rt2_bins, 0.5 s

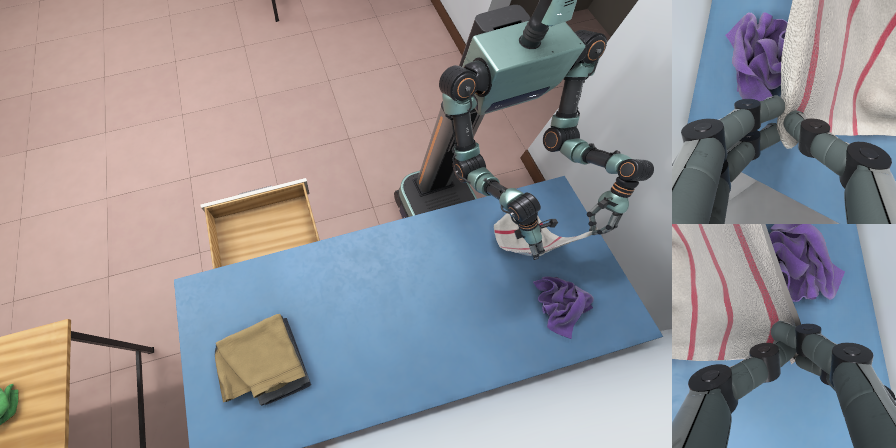R 624 -126 1056, 44 33 -83, 89 -25 38, 0, tips 0 0 143, 12 -1 146, -12 16 145. L 622 114 1057, 44 -34 -83, -90 -16 -41, 0, tips 0 9 145, 12 -7 147, -12 -8 148. Base. Camera 836 -882 2301, -39 10 -91, 31 95 -4

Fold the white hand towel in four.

0 128 128 165 128 128 128 255 128 128 128 128 128 128 128 128 128 128 128 165 128 128 128 254 128 128 128 128 128 128 128 128 128 128 128 128
